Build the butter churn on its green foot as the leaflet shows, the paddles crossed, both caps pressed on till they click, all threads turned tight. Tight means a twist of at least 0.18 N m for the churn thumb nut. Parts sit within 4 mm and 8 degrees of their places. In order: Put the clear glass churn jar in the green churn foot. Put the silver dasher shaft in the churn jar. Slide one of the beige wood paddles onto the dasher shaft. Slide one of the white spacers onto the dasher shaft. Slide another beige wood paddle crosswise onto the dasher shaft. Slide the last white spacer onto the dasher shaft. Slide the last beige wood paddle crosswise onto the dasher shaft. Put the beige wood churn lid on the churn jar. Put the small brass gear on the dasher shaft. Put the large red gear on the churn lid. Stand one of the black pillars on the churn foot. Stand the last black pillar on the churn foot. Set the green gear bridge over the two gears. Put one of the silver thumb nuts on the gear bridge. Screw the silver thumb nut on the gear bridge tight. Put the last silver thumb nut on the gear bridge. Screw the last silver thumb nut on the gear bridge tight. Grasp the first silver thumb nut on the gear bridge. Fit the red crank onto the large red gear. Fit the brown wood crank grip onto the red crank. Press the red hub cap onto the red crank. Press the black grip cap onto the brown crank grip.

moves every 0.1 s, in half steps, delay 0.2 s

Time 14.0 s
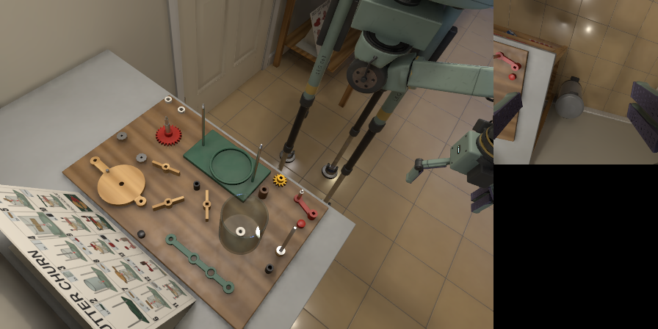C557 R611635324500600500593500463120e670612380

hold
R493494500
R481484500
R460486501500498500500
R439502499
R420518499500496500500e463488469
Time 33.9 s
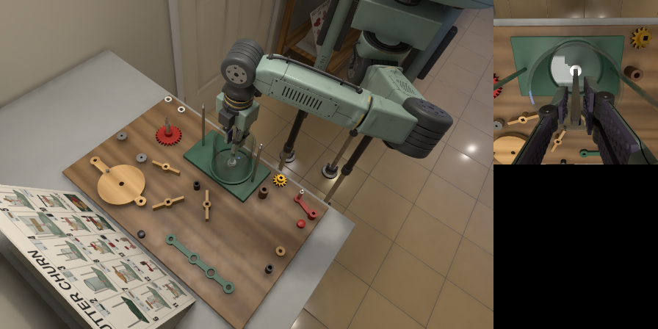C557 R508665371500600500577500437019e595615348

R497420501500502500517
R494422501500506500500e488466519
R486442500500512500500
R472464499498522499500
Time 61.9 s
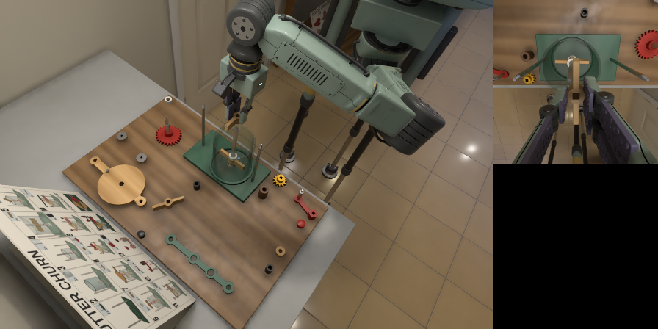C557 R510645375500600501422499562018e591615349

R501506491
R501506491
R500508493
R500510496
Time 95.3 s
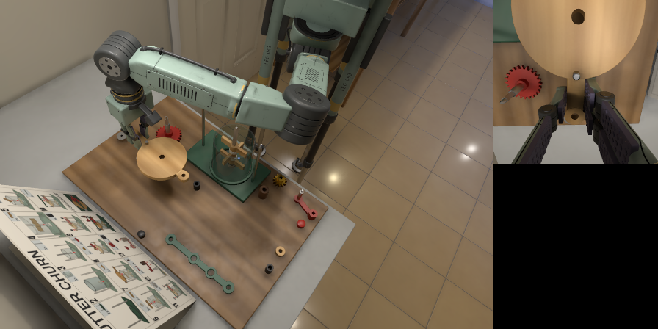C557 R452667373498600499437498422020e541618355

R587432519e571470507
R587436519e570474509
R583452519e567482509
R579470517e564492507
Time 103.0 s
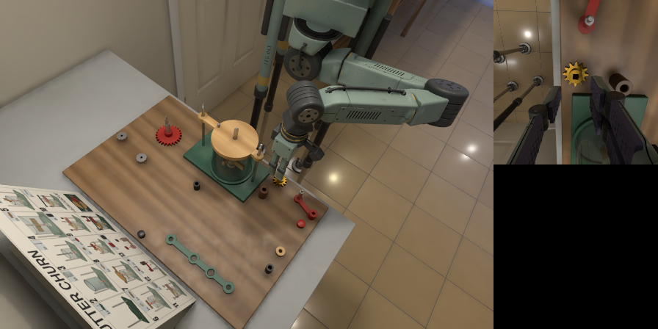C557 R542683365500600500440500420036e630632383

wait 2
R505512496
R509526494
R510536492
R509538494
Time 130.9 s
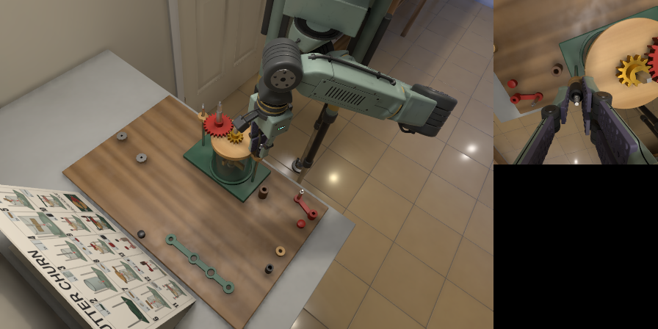C557 R524656360500600500448500585015e610623367

hold
R499498502
hold
R500488500
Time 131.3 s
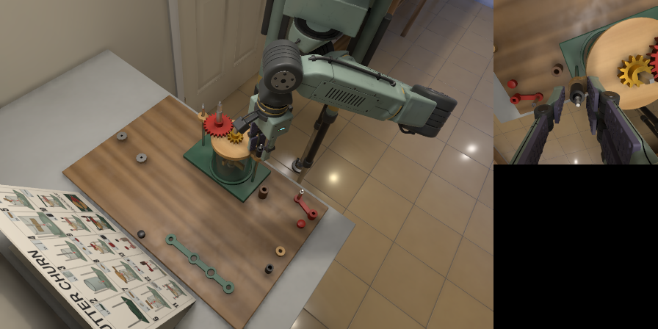C557 R525656360500600500448500585027e610623367

R500470500
R502454494500498500506e492476505
R502448485500496500500e491470506
R506460468500490500500e494478506
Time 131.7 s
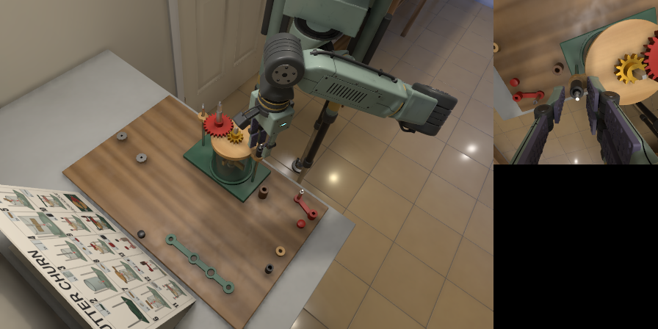C557 R524652360500600500448500585027e609622367

R508484446500482500500e496490502
R512510425500476500500e501506498
R515538412500472500500e502518494
R516556411498472499500e504528490
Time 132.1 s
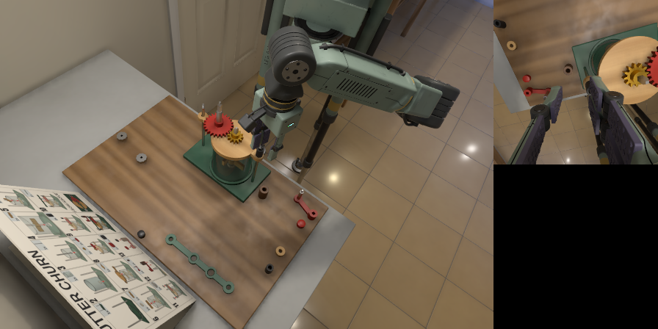C557 R526646351500600500439500579033e608618368

R517564409498472499500e502528489
R516566411498472499500e499530487
R516568411497472501500e494530487
R514568410497470501500e491530485
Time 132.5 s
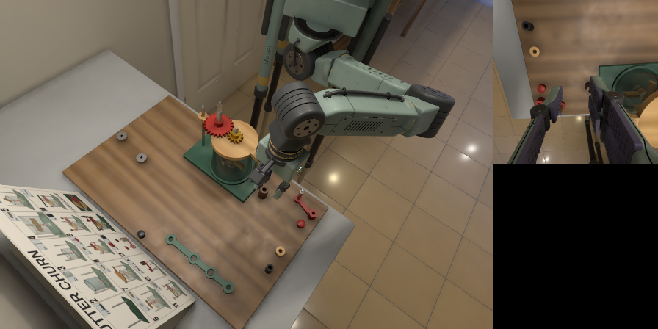C557 R529657332500600501424500565033e608622366

R513566411497470501500e486532482
R514566417497474501500e486528484
R514560429497478501500
R510550447497482501500
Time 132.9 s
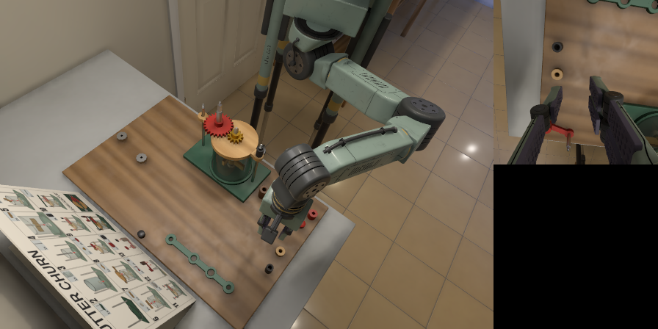C557 R533671313500600501412499547033e606629363

R504540467498490499500
R501528484498496499500
hold
hold
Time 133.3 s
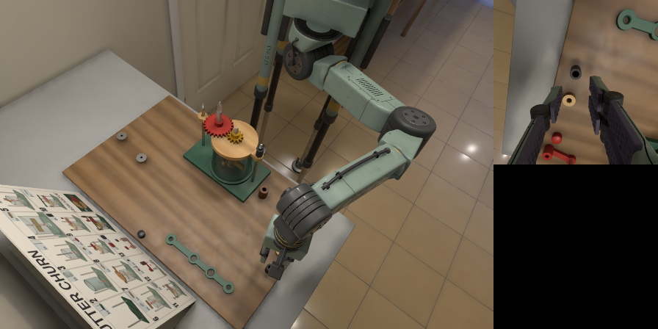C557 R534681303500600501407500538033e603634360

hold
hold
R496514495
R495526490
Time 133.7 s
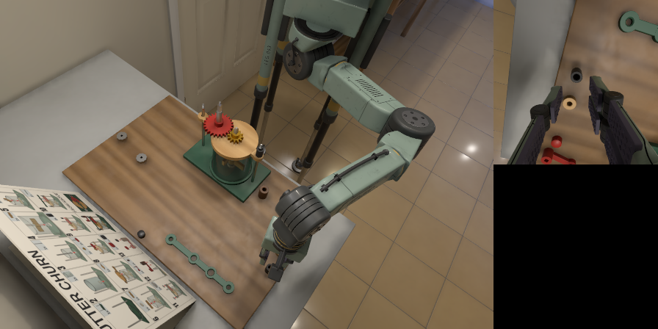C557 R534682303500600500407500537033e603635360

R493536489
R495540490e496518495
R497534493e501512498
R499524497e503508499
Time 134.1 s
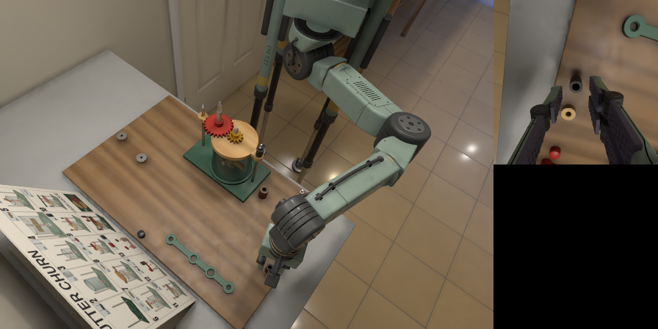C557 R533687301500600500407500537033e602638359

R500512500
hold
hold
R500500500500500500476
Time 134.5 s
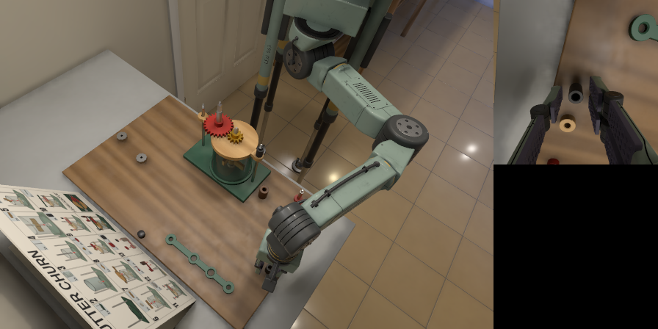C557 R533693300500600500407500537033e602640358

hold
hold
hold
hold
hold
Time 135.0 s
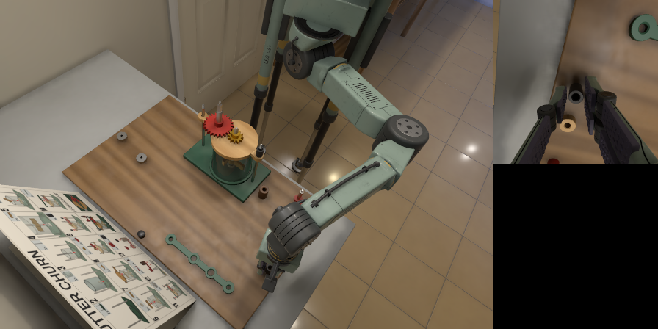C557 R533693300500600500407500537018e602640358

hold
hold
hold
hold
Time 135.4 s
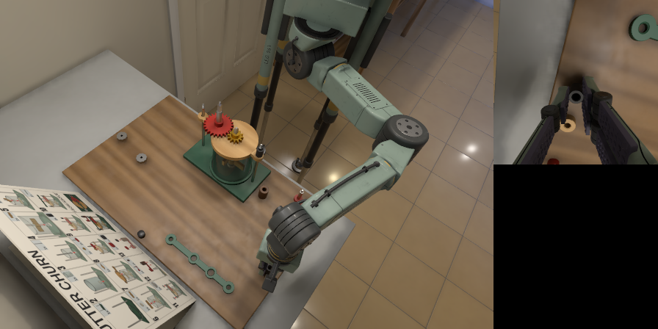C557 R533693300500600500407500537015e602640358

R493482507
R484462518
R469450537500502500500
R457448553e492468502
R446444567500502500500e487462501
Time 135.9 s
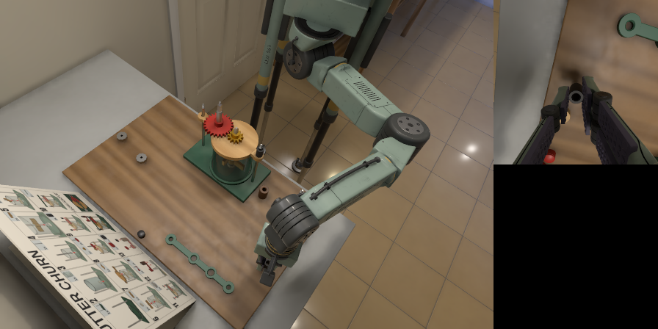C557 R531687303500600500407500537015e601638358

R444442574500504500500e484466499
R444442578e482468498
R448444578502502501500e478466498
R449442581502504501500e477464499
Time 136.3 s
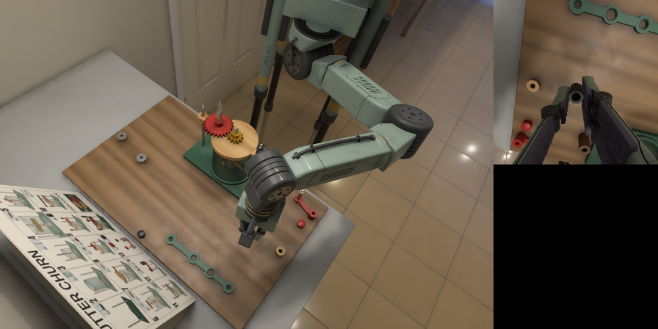C557 R521677316500600499408501540015e599631359

R454444580e472464499
R455442583503502499500e472464499
R457444584503502499500e468460501
R458442585502504501500e469460504
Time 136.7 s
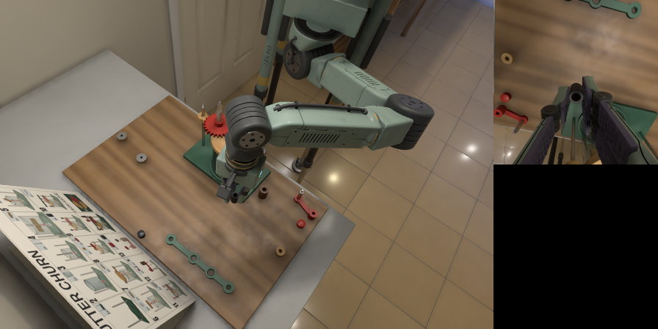C557 R509663335500600499409501542015e594623359

R463442585502504501500e471462505
R465442589e465458506
R465442589503502499500e464456508
R470442590503504499500e462456512
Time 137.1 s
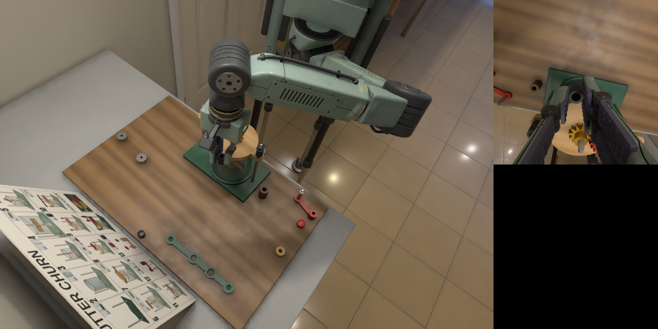C557 R501650353500600500410500544015e588615359

R472446589e465456514
R475458588500504500500e465466511
R478474588e457492494
R483502579e461508487
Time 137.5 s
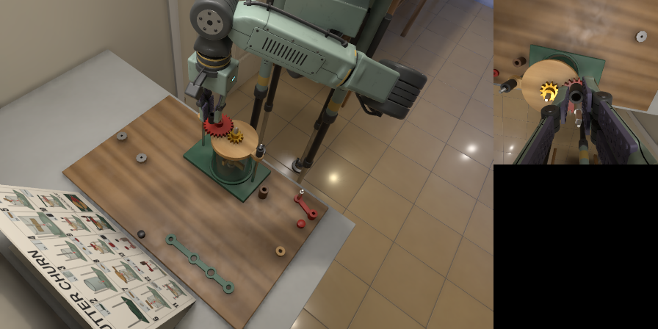C557 R494638373500600500411500546015e580605362

R485524569503502499500e472504492
R491532549e484506495
R496526528e484518488
R497516512e490520486
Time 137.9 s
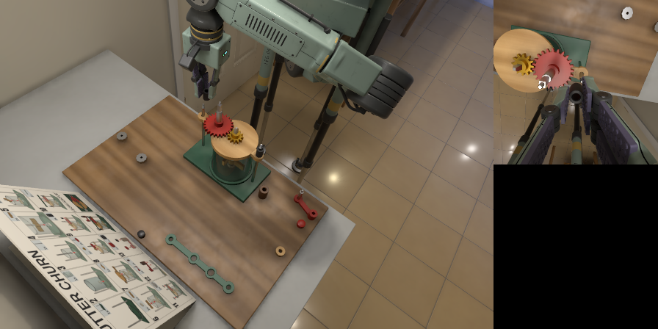C557 R491640389501600500412501547015e572604361

hold
hold
hold
R499502497
R499504494
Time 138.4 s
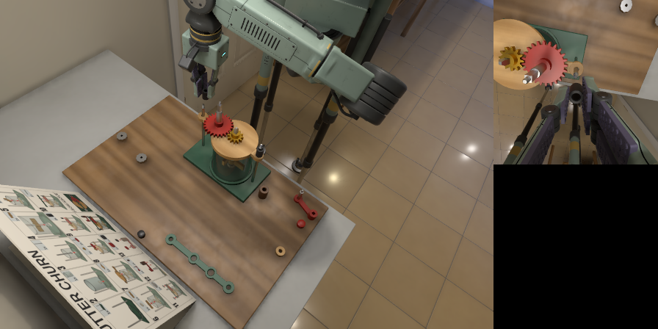C557 R490643392501600500412500547015e570606359

R495506492
R495506492
R495506492
R495506492
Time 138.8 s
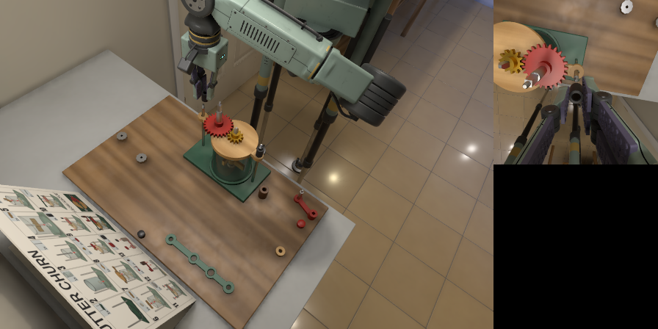C557 R489644391501600500412500547015e570607359

R497508493
R499508494
R498510496
R498510499
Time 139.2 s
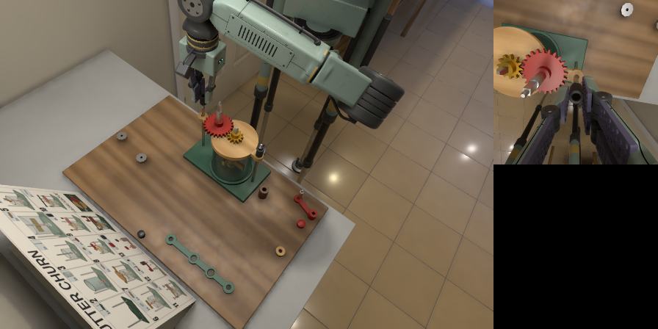C557 R489645389501600500412500547015e570608358

R500512500
R500510500
R500510500
R500510500e504500500
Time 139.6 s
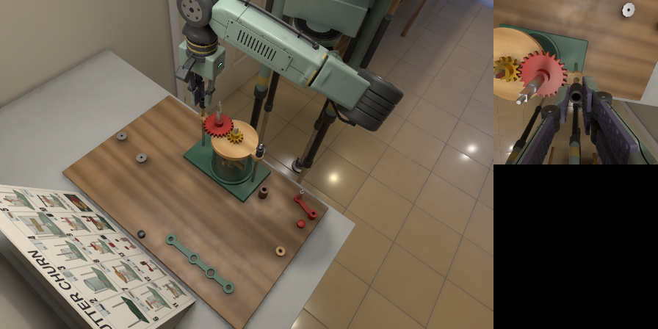C557 R488647389501600500412500547015e570609358

R500512500e504500500
R500512500
R500512500
R500510500
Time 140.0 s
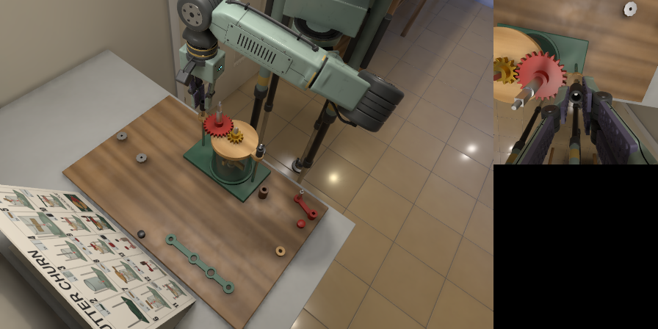C557 R488650389501600500412500547015e570610357

R500510500
R500510500
R500510500
R500510500
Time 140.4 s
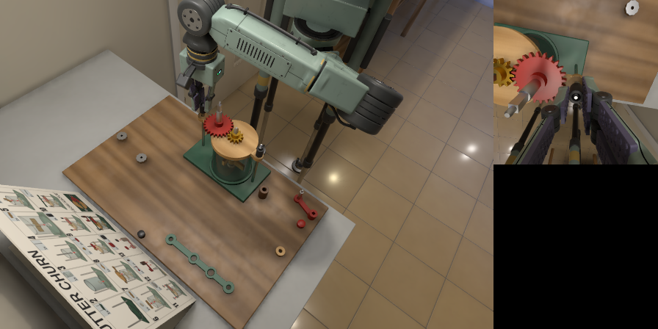C557 R488652389501600500412500547015e570611357

R500512500
R500512500
R500510500
R500510500
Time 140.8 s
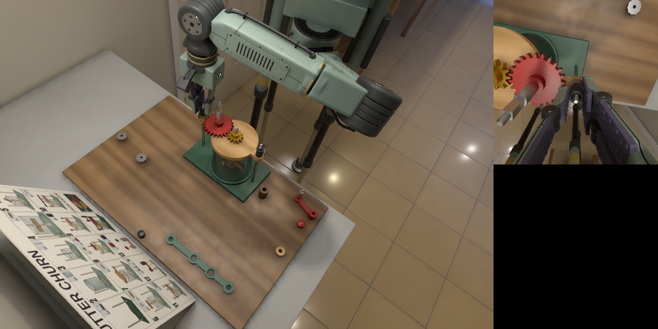C557 R488655389501600500412500547015e570612356

R500508500
hold
hold
R500500500
